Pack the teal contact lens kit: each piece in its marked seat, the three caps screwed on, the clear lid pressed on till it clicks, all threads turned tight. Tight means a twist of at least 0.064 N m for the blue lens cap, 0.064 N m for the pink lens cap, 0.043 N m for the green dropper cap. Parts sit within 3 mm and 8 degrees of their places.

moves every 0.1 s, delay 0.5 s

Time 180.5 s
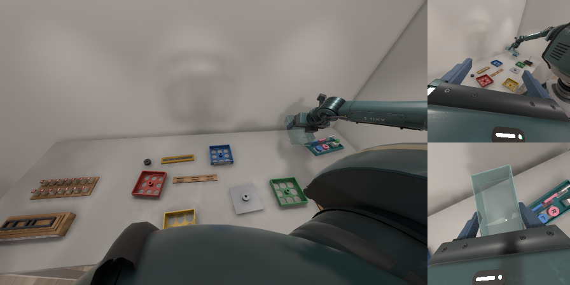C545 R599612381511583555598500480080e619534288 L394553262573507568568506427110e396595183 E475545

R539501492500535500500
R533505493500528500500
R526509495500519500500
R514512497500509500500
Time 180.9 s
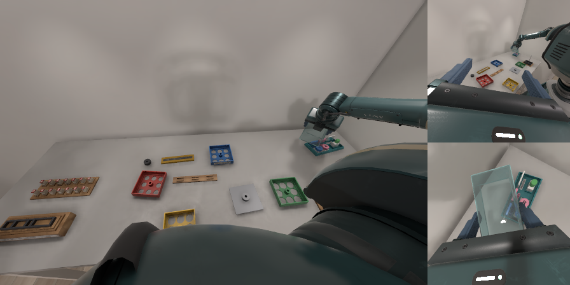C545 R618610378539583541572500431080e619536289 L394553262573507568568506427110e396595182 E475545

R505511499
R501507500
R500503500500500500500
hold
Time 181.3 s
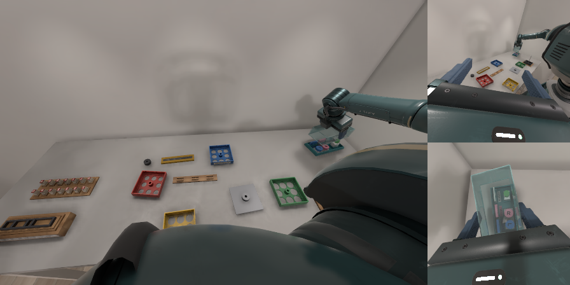C545 R633612375553583519533500406080e616542294 L394553262573507568568506427110e396595182 E475545

hold
hold
hold
hold
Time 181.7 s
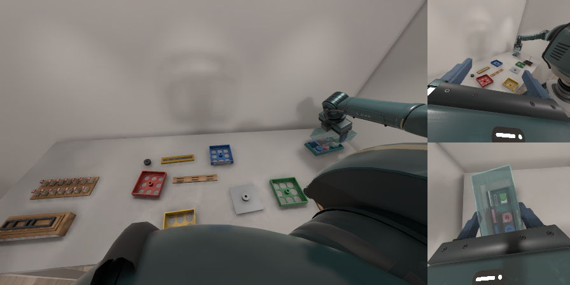C545 R636615375554583516529500404080e615544296 L394553262573507568568506427110e396595182 E475545

R500503500
R500508500
R499516500500500499500
R499520500
R500519500
R500515500
R500511500
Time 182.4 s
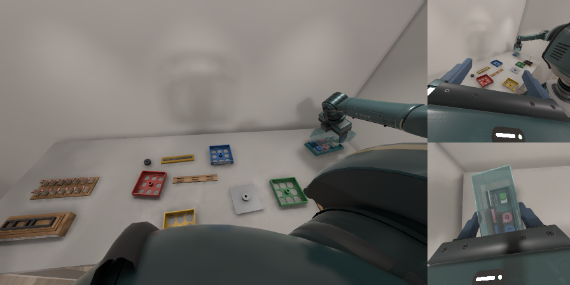C545 R636616375554583516529500404080e615544296 L394553262573507568568506427110e396595183 E475545

R500507500
R500504500
R500503500
hold
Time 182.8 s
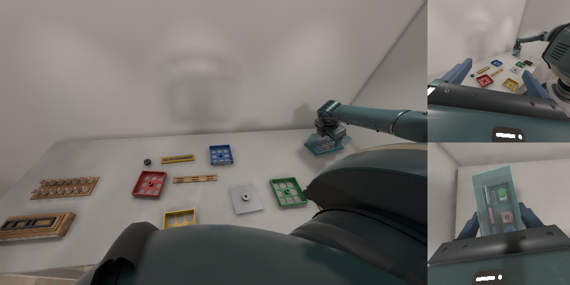C545 R636624375554582516529500404080e614547297 L394553262573507568568506427110e396595182 E475545

hold
R500504500500500500490
R500506500
R500508500
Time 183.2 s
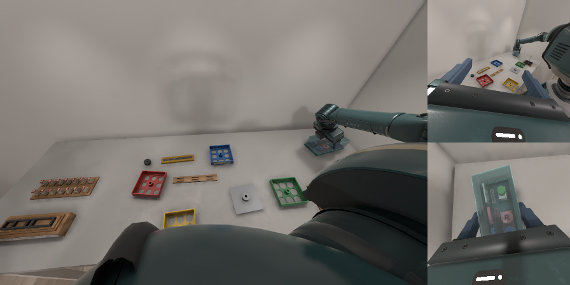C545 R636627375555582516529500404080e614549298 L394553262573507568568506427110e396595183 E475545

R500511500
R500513500
R500515500
R500516500
R500517500
hold
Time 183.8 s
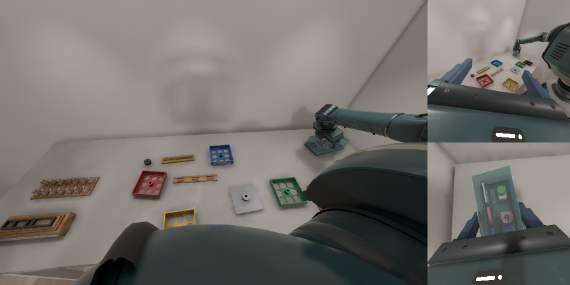C545 R636627375555582516529500404080e614550299 L394553262573507568568506427110e396595183 E475545

hold
R500513500499500502504
R500509500
R500504500
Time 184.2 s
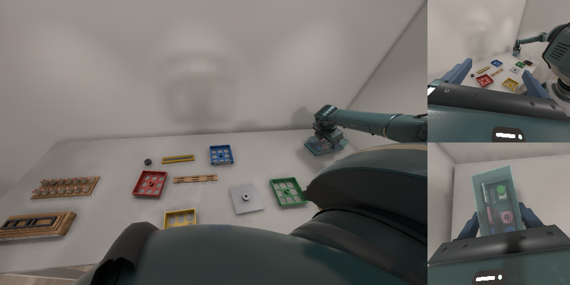C545 R636627375555582516528500404080e614550299 L394553263573507568568506427110e397595183 E475545

R500500500500500501500
R500498500
R500496500
hold
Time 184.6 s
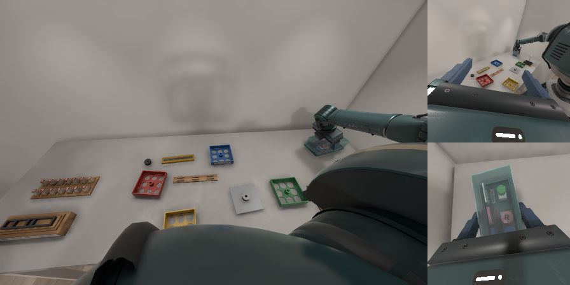C545 R636627375555582516528500404080e614550299 L394553263573507568568506427110e396595183 E475545

hold
hold
R500499500
hold
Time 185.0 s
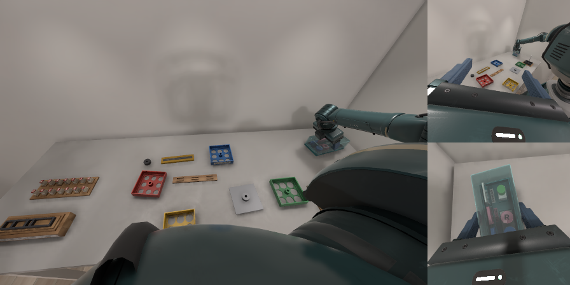C545 R636627375554582516528500404080e613549298 L394553262573507568568506427110e396595182 E475545

hold
R500500500
R500501500
R500502500
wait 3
R500499500500500500511
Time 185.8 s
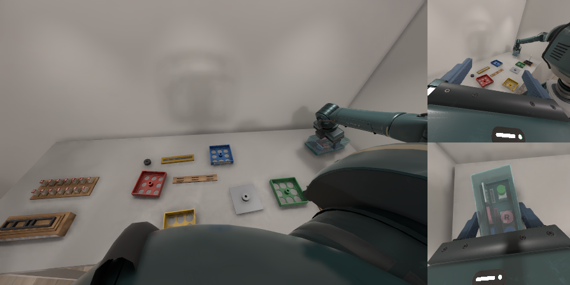C545 R636626375554582516528500404080e613549298 L394553262573507568568506427110e396595182 E475545

hold
hold
hold
hold
hold
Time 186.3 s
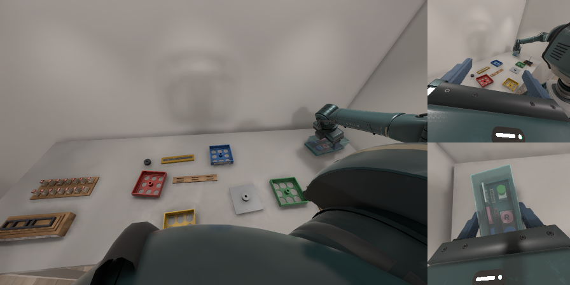C545 R636627375554582516528500404080e613549298 L394553262573507568568506427110e396595182 E475545

R500493500
R499484499
R498470498
R496460495
R491455487
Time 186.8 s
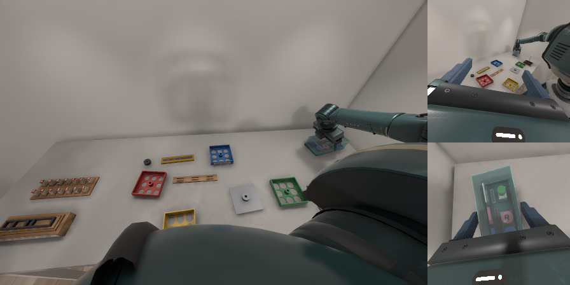C545 R636627375554582516528500404091e613549298 L394553262573507568568506427110e396595182 E475545

R486458479
R480465472e510474477
R477474468e509478475
R478483470
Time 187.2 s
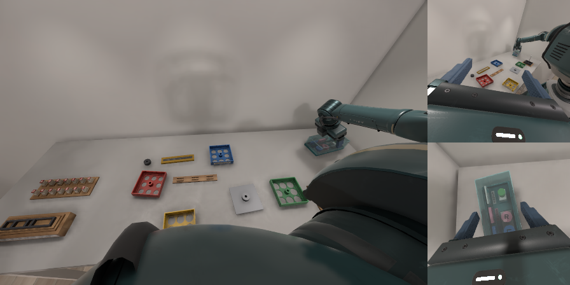C545 R635620374554582516528500404091e615546296 L394553262573507568568506427110e396595182 E475545

R482490474
R487495482
R492497489
R496499495
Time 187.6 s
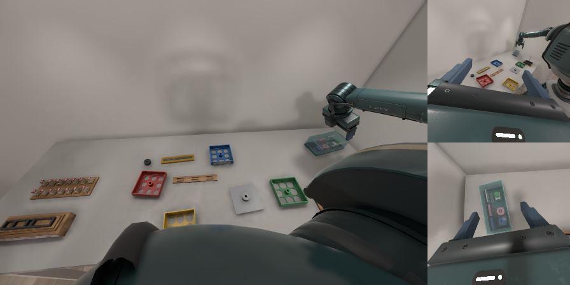C545 R630603366554582516529500404091e619535288 L394553262573507568568506427110e396595183 E475545

hold
hold
hold
hold
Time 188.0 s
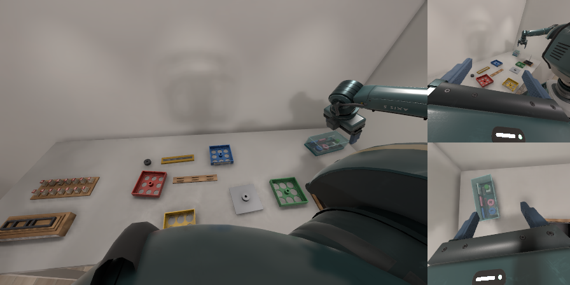C545 R622597356554582516529500404091e621529281 L394553262573507568568506427110e396595183 E475545

hold
hold
hold
hold
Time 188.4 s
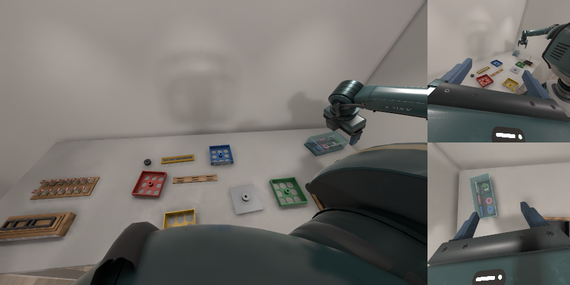C545 R621597354554582516528500404091e621528280 L394553262573507568568506427110e396595182 E475545

hold
hold
hold
hold
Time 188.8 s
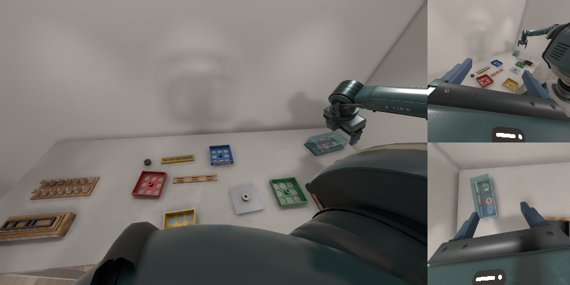C545 R621597354554583516528500404091e621528281 L394553262573507568568506427110e396595182 E475545

hold
hold
hold
hold
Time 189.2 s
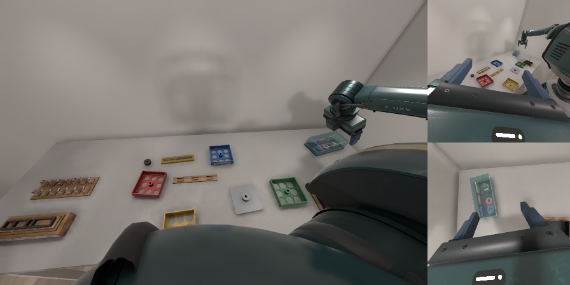C545 R621597354554583516528500404091e621528281 L394553262573507568568506427110e396595182 E475545

done
